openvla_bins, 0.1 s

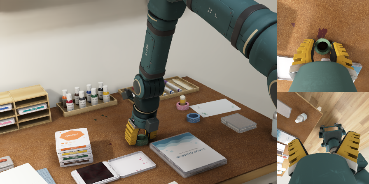R 503 -76 1094, 5 93 37, 95 7 -31, 87. L 7 133 1261, -11 78 62, 87 -23 44, 40. Camera 613, -5 -93 -37

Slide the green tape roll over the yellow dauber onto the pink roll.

128 128 128 128 128 128 254 130 115 127 128 128 128 88
